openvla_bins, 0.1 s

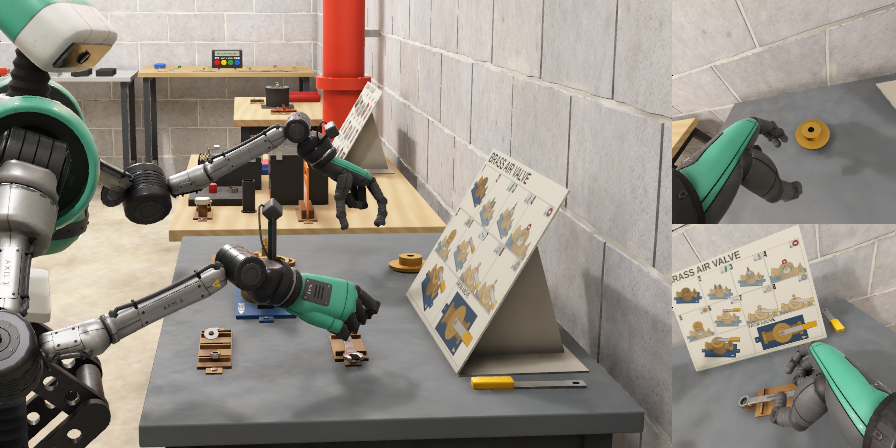R 14 135 1667, 21 43 88, 96 6 -26, 17, tips 17 25 107, 17 69 108, 6 44 74, -10 40 66, -21 39 60. L 50 -6 2197, 13 99 -7, -88 9 -47, 63, tips 15 -9 125, 23 -87 126, 6 -86 125, -10 -40 66, -21 -39 60. Base. Camera 534, 0 -98 -20

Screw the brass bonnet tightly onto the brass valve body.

128 128 128 128 128 128 45 128 128 128 128 128 128 128 128 128 128 128 128 128 128 128 145 130 124 139 125 133 174 128 128 128 128 128 128 128 128 128 128 128 128 128 128 128 128 128 128
